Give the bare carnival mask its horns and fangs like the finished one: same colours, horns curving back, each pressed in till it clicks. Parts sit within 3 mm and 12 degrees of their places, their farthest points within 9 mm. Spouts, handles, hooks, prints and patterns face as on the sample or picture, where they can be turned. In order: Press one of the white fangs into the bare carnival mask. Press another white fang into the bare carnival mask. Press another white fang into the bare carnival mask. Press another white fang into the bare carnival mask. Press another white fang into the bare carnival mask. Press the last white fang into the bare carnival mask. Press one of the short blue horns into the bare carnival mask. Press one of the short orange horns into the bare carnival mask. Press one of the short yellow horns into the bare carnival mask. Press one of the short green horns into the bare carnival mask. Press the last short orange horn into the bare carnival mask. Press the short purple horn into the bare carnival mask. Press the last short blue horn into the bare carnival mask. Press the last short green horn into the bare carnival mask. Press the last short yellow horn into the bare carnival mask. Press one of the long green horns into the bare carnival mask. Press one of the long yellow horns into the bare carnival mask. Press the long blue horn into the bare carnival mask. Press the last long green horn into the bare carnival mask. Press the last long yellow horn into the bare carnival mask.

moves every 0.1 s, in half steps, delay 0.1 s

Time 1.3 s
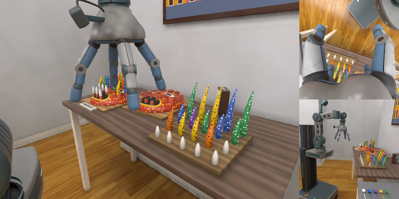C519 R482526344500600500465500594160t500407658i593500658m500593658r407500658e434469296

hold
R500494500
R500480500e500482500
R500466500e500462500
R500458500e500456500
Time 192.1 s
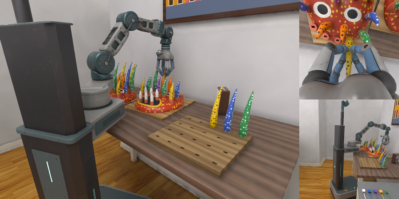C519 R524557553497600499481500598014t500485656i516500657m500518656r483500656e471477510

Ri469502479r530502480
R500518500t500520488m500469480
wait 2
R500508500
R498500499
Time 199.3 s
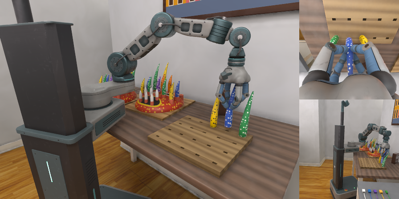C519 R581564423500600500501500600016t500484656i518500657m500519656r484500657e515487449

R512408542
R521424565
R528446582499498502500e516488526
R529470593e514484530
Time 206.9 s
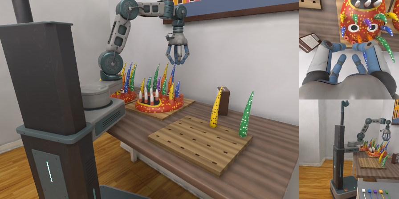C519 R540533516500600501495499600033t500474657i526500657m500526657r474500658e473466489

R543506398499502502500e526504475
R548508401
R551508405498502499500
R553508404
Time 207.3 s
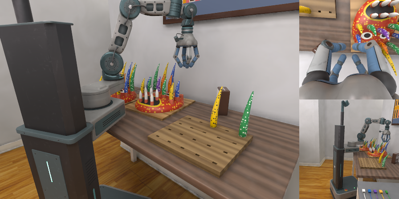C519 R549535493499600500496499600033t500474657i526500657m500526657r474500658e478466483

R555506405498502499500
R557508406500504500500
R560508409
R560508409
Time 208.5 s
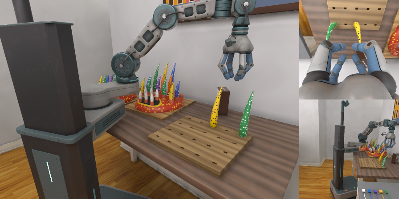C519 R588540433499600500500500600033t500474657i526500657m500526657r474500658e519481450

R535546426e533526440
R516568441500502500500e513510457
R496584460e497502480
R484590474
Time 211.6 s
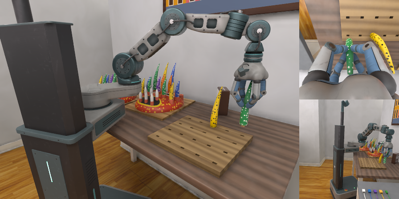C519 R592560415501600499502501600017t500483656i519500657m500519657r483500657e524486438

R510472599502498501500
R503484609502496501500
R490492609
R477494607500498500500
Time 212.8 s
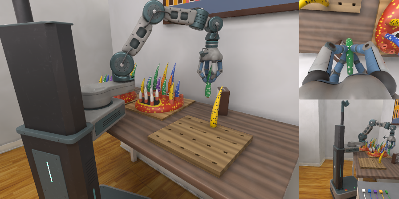C519 R574552480501600500496500600017t500483656i519500657m500519657r483500657e504473472

R441492594500498500500e453488544
R442494592499498502500
R440496591
R440496591499498502500
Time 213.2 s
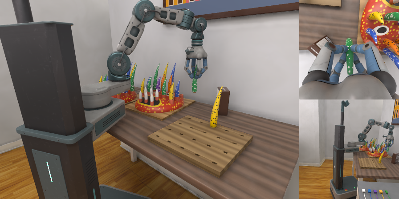C519 R561550500500600500494500600017t500483656i519500657m500519657r483500657e493470482

R446500585499498502500
R455506571497498505500
R468512551497498505500
R482516531498500504500
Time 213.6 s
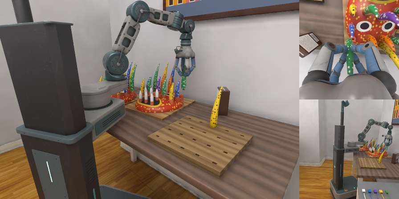C519 R550551517498600498493502600017t500483656i519500657m500519657r483500657e486470490

R490514515
R497506505
hold
hold
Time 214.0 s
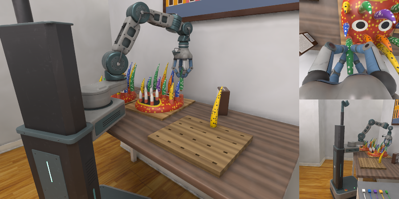C519 R548553520497600497493502600017t500483656i519500657m500519657r483500657e486470493

hold
hold
R501512498500502500500
R501524498501504503500t500519489m501469479r531500479
R501526498
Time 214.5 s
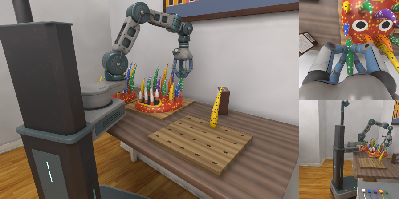C519 R548554520497600498494502600017t500483656i519500657m500519657r483500657e486471492

R501522498
R498518499
R498514499
R500512500
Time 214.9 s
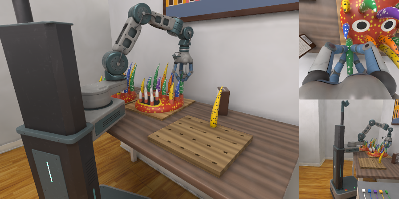C519 R548559520496600498495502600017t500483656i519500657m500519656r483500657e488472493

R500514500i468500478m501469480
R500516500m501469479
R500514500m501469479
R500518500i468500479m501469480
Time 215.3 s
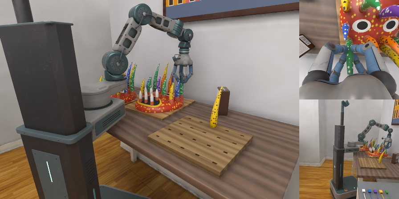C519 R548562520496600498495502600017t500483656i519500657m500519656r483500657e489472493

R500522500m501469480
Rt500520488i469500480m500470481r532500479
R499520497
hold
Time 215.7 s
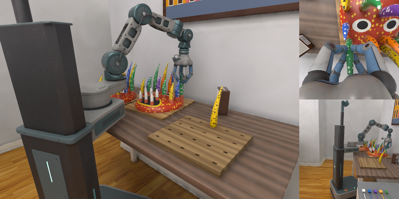C519 R548562520497600498495502600017t500483656i519500656m500519656r484500657e489472493

hold
R499510497
R499500497
R499498497
Rt500515492i475500486m500476486r525500485
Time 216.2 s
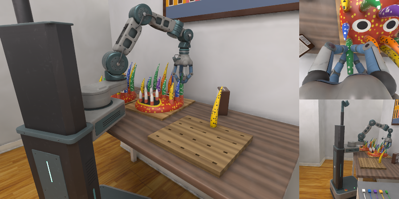C519 R548562520496600498495502600017t500483656i519500656m500519656r483500657e489472493

R499500497t500505498i491500496m500492496r509500496
Rt500499500i501500500m500501500r499500500
Rt500497500i503500500m500503500r497500500
R500496500t500495500i505500500m500504500r496500500
R504476504503500495500
R508452511505500491500i501500500
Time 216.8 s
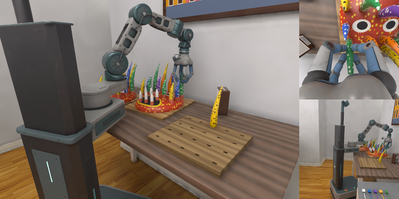C519 R548561520496600498495502600026t500479656i523500657m500523657r479500657e489472493

R514426516503502495500t500498500i501500500r496500500
R519410521t500498500m500501500r496500500
R520412517500502500500t500498501
R512422506500502500500t500498501i501500501m500501501r498500500
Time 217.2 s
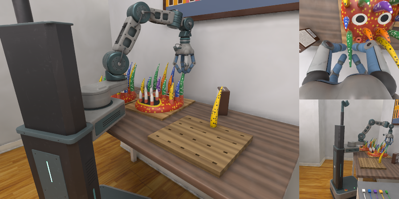C519 R551545524500600500496500600030t500476657i525500657m500525657r476500657e487470492

R502448479500502500500
R494476445500504500500m500501500r499500500
R486496417500504500500
R481504401500504500500
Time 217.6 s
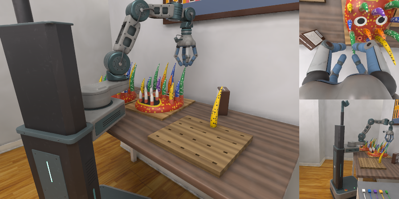C519 R552535516501600500498500600032t500474657i526500658m500526657r474500657e486468489

R480508393499506502500
R483510393499506502500e467486468
R492510393499506502500
R501508393498506499500
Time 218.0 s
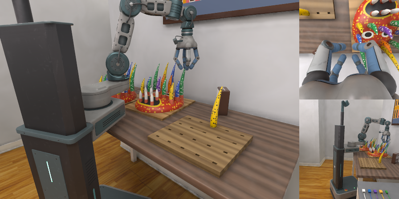C519 R548537493500600501502499600033t500474657i526500658m500526657r474500657e478464480

R517510392498506499500
R528512396499506502500
R542510400499506502500
R554510406500506500500
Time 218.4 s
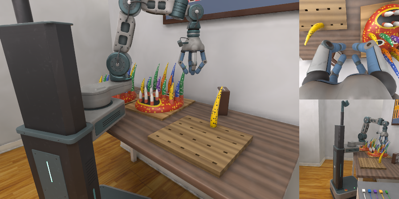C519 R552540470500600500507500600033t500474657i526500658m500526657r474500657e480463473

R563510411498506499500
R569510416498506499500
R572510420
R567514422500504500500
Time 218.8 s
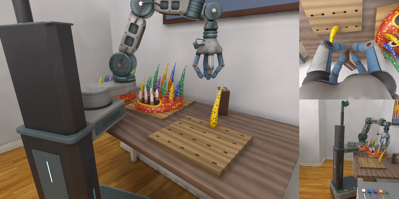C519 R566542451500600500511500599033t500474657i526500658m500526657r474500657e494466464

R549526435
R526540453499504497500
R504562471
R486578479
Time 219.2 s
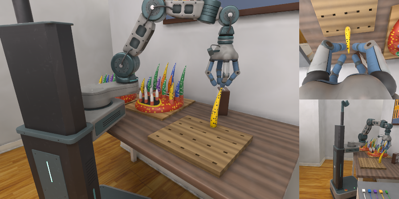C519 R575549439500600500513500599033t500474657i526500658m500526657r474500657e506471455

R481576484
R484562487
R488548489
R491540491
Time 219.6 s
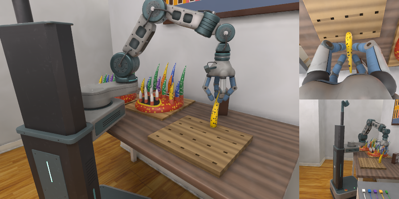C519 R572564435500600500513500599033t500474657i526500658m500526657r474500657e507473454

R494528495
R495516497
R496508498
hold
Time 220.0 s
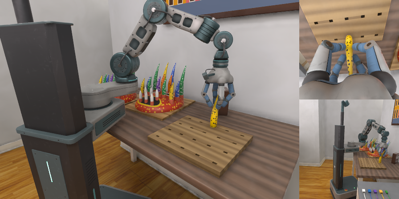C519 R570569434500600500513500599033t500474657i526500658m500526657r474500657e508474453

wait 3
Rt500505500i494500499m500496500r505500500
hold
Rt500505500i494500500m500496500r505500500
Rt500505500i495500500m500496500r505500500
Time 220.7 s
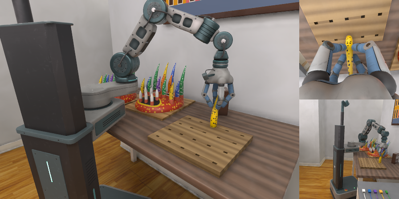C519 R570570434500600500514500599027t500478658i522500657m500524657r477500657e508474453

Rt500505500i496500500m500496500r505500500
Rt500505500i495500500m500496500r505500500
Rt500501500i499500500m500500501r501500500
Rt500508495i487500493m500488494r513500493
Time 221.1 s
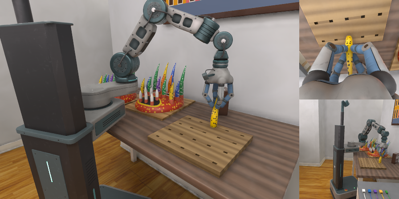C519 R570569434500600500514500599019t500483658i518500658m500520658r481500658e508474453

Rt500516490i475500484m500475485r525500484
Rt500522486i467500477m500467478r533500477
R500486500i468500478m500469479r532500478
R499464502t500520489i469500479
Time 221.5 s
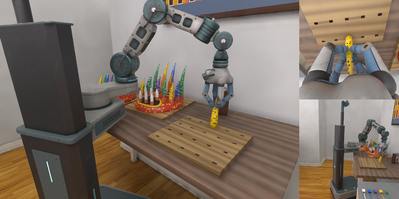C519 R570569434500600500514500599015t500485656i516500657m500518657r483500657e508474453

R495446515
R485436539m500470480r531500479
R475436563
R467444582
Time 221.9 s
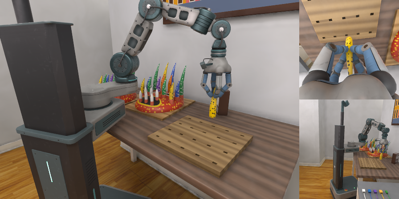C519 R568558439501600500514500599014t500485656i516500657m500518656r483500657e503470456

R464452589501498503500
R462456593
R462458593502498501500
R461462595500498500500e452490545
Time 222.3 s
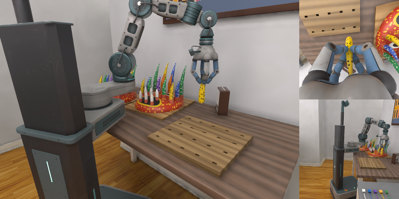C519 R560547459500600500513500599014t500485656i516500657m500518656r483500657e492466466

R461462595500498500500e455494544
R463462595500498500500
R465462595502496501500
R467462596
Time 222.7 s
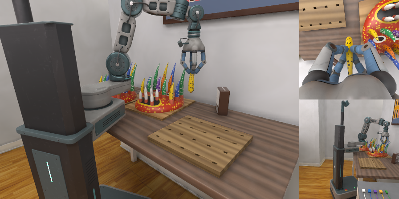C519 R552539479501600500511500599014t500485656i516500657m500518656r483500657e481464475

R469462596
R469460596500496500500
R473460596
R479462599
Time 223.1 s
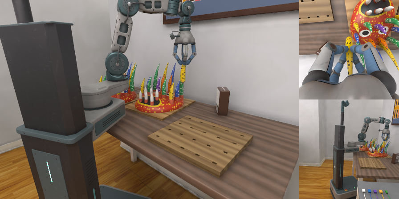C519 R545530500501600500508500600014t500485656i516500657m500518656r483500657e475463481

R488464599501498503500
R499466600501496503500
R507484593500496500500
R511514580
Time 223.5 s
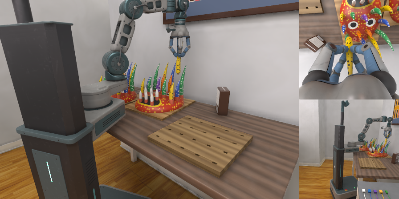C519 R543522522500600500507500600014t500485656i516500657m500518656r483500657e478466489

R510548564
R509580545500498500500
R504590527499498502500
R504582511498500504500
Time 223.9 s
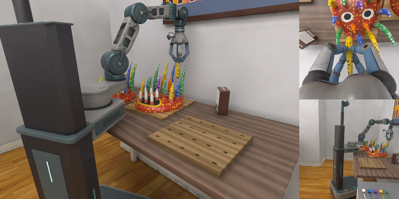C519 R544535535499600499505501600014t500485656i516500657m500518656r483500657e484470496

R502564501498500504500
R500544500
R500522500
R500508500
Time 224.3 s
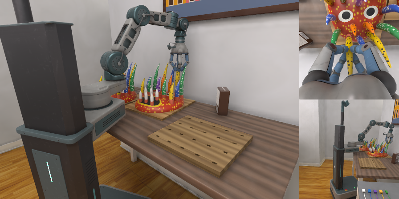C519 R545547536497600498505502600014t500485656i516500657m500518656r483500657e486473499

hold
hold
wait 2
R499508497497500501500
R499516497496500500500
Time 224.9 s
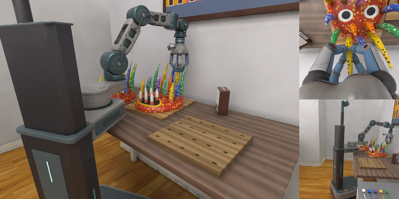C519 R545548536497600498505502600014t500485656i516500657m500518656r483500657e486473499

R500520500
R499520502498502499500
R500516500
R498514499
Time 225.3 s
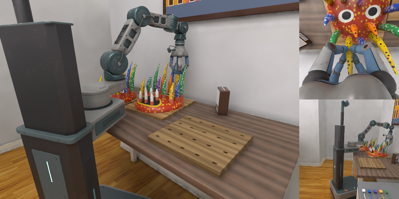C519 R545552535497600496506504600014t500485656i516500657m500518656r483500657e487474500

R498512499
R500512500
R500512500
R500514500
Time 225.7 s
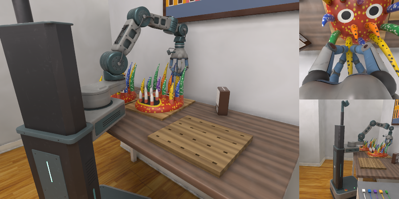C519 R544555535497600496506504600014t500485656i516500657m500518656r483500657e487474500

R500514500
R500516500
R501518498499500502500
R501520498t500519489i469501478r531501479
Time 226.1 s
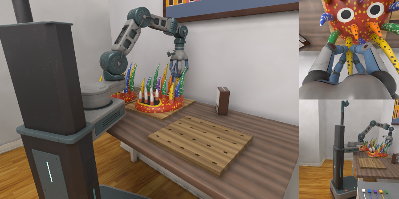C519 R545557536498600496506504600014t500485656i516500657m500518656r483500657e487474501

Rt500520488i469500479
R499520497
hold
hold
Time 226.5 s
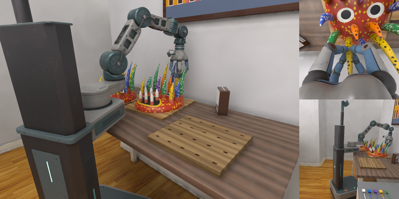C519 R545557535497600496506504600014t500485656i516500656m500518656r483500657e487475501

R500508500
R500498500
R501498498
Rt500515491i476500485m500477486r524500485
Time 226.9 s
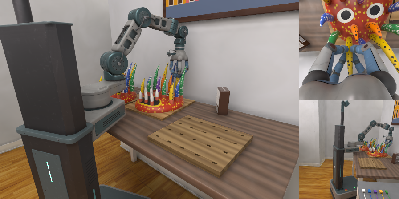C519 R544557535497600495506505600014t500485656i516500657m500518656r483500657e488475501

Rt500505497i491500496m500492496r509500496
Rt500499500i501500500m500501500r499500500
Rt500497500i503500500m500503500r497500500
R500494500t500495500i505500500m500504500r495500500
R504476504504500496500t500491500i508500500m500507500r493500500
R508454511508500493500t500493501m500507500
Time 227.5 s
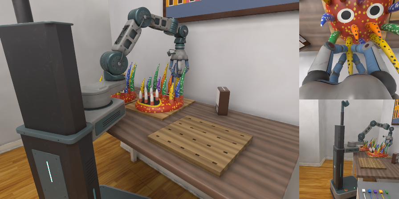C519 R545556535497600496506504600023t500480656i520500657m500522657r479500657e487475501

R511432514507500495500m500503501
R511418514
R487422503
R460432486
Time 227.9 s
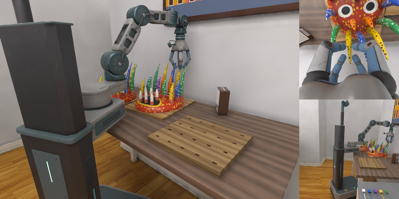C519 R547540538500600500507500600033t500474657i526500657m500527657r474500657e486473499

R433448468
R418462454
R413472447
R413478442e407474462
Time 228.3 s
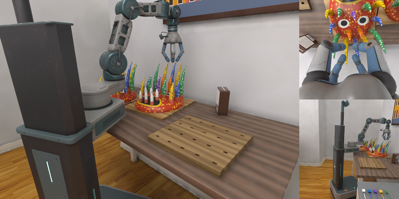C519 R532530531501600500507500600033t500474657i526500657m500526658r474500657e473466492

R415484437
R417488433
R420490428
R424492425
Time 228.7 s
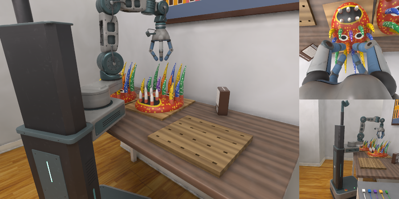C519 R514527517501600501506499600033t500474657i526500657m500526658r474500657e453461483

R425494426
R429496428
R439498435
R451500446
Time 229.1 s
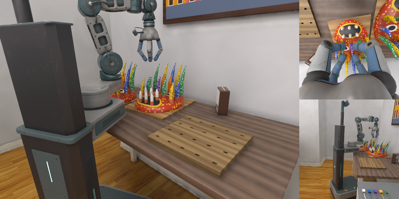C519 R498525501501600501506499600033t500474657i526500657m500526658r474500657e433463474

R468500461
R479500476
R490502488
hold
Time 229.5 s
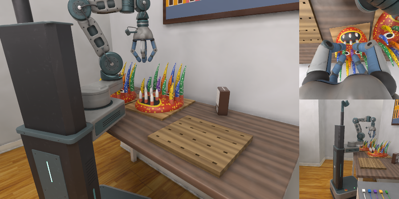C519 R492525494501600500506500600033t500474657i526500657m500526658r474500657e423467472

hold
hold
hold
hold
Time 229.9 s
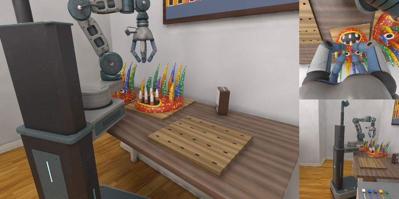C519 R491525493500600500506500600033t500474657i526500657m500526658r474500657e423467472

hold
hold
hold
hold
